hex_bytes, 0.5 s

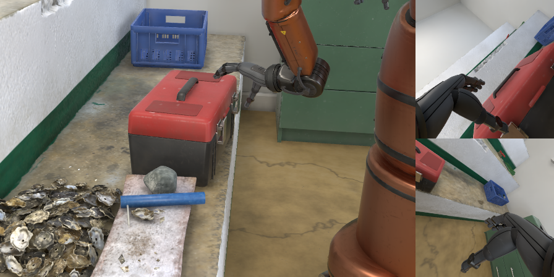R 476 272 1669, 0 100 0, -64 0 77, 81, tips 13 -10 103, 18 89 104, 3 90 105, -11 90 102. L 81 438 1352, -52 76 39, 67 65 -37, 81, tips 13 11 103, 18 -89 104, 3 -89 106, -10 -90 102. Camera 667, 1 39 92, 100 -3 0

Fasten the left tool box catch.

80080080080080080000080080080080080080080080080080080080080E75373445366261B000800800800800800800800800800800800800
